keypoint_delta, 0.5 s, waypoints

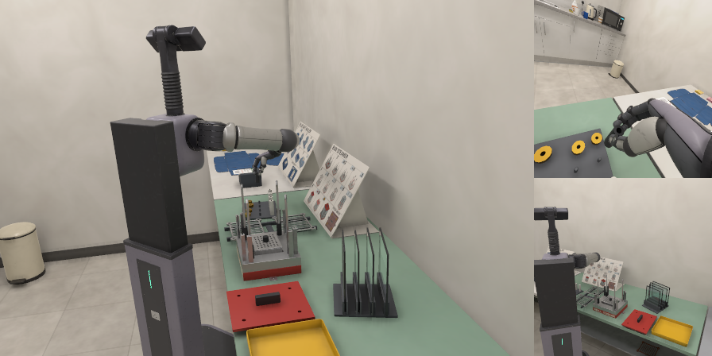R -76 568 1930, -32 90 -30, -68 0 73, 10, tips 12 28 104, 20 50 105, 5 52 105, -8 35 48. Base. Camera 1503, -2 29 96, 100 6 0

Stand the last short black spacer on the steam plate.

R499500499494500508508500494t501515495i499493498m500492497r500501499 B451451500
